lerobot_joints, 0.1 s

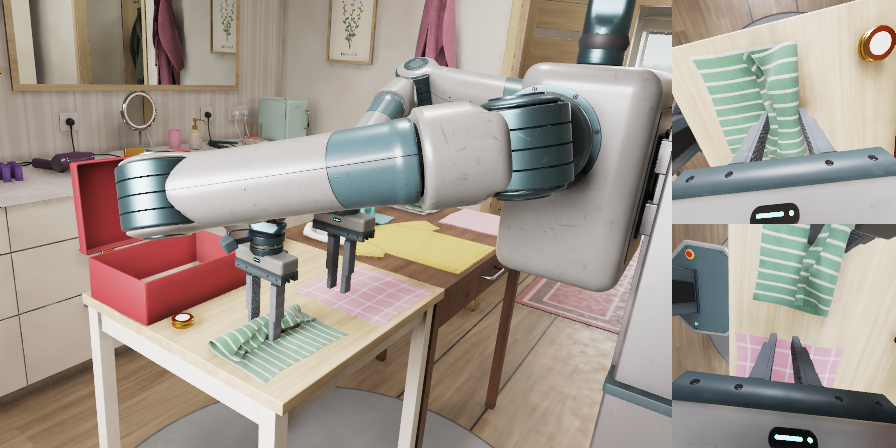R joints 97 13 -120 113 -95 61 9, 478 -6 72, 0 0 -100, 100 0 0, 25. L joints 76 36 -101 109 73 -77 -18, 532 167 16, 0 0 -100, 100 -6 0, 50. Torso joints 736. Base. Camera -111 859 534, 55 -78 -30, -80 -59 7
{"right_j1.pos": 97.4, "right_j2.pos": 13.1, "right_j3.pos": -119.9, "right_j4.pos": 113.0, "right_j5.pos": -94.8, "right_j6.pos": 60.8, "right_j7.pos": 9.3, "right_grip.pos": 20, "left_j1.pos": 76.4, "left_j2.pos": 36.3, "left_j3.pos": -100.6, "left_j4.pos": 109.0, "left_j5.pos": 72.9, "left_j6.pos": -76.7, "left_j7.pos": -17.7, "left_grip.pos": 39, "t1.pos": 735.7, "forward.pos": 0.0, "left.pos": 0.0, "turn_left.pos": 0.0}

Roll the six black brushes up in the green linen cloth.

{"right_j1.pos": 97.4, "right_j2.pos": 13.1, "right_j3.pos": -119.9, "right_j4.pos": 113.0, "right_j5.pos": -94.8, "right_j6.pos": 60.8, "right_j7.pos": 9.3, "right_grip.pos": 20, "left_j1.pos": 76.3, "left_j2.pos": 36.4, "left_j3.pos": -100.5, "left_j4.pos": 108.6, "left_j5.pos": 72.9, "left_j6.pos": -76.3, "left_j7.pos": -18.2, "left_grip.pos": 37, "t1.pos": 735.7, "forward.pos": 0.2, "left.pos": -0.1, "turn_left.pos": 0.0}
